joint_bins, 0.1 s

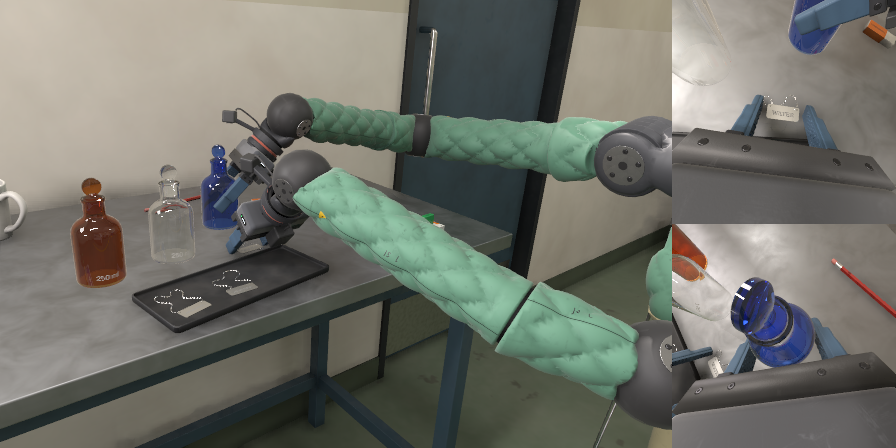R joints -9 84 20 108 63 -66 -145, 720 -726 52, 65 -19 -74, -28 -96 0, 69. L joints 72 -21 -63 61 69 -65 163, 732 -586 16, 3 -71 -71, -100 -4 0, 56. Torso joints 470. Camera 1156 163 376, -59 -72 -35, -78 62 5

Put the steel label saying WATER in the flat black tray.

128 128 128 128 128 128 128 147 128 128 128 128 128 128 128 127 128
